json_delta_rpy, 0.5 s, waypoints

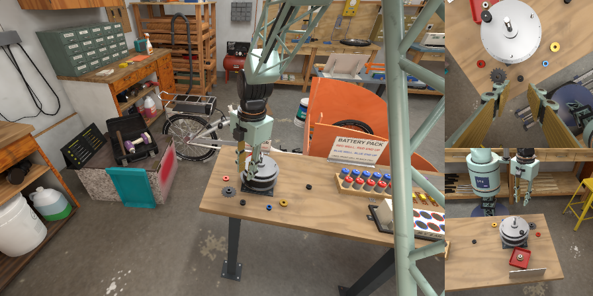R 621 359 196, 2 0 -100, -51 -86 -1, 41. Base. Camera 61 241 732, 74 29 -60, 36 -93 0

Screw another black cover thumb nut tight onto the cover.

{"arm": {"position": {"x": -9.6, "y": -1.3, "z": -119.1}, "rotation": {"roll": 0.1, "pitch": 0.9, "yaw": 47.4}}, "base": {"forward": -0.1, "left": 0.1, "turn_left": 0.0}}
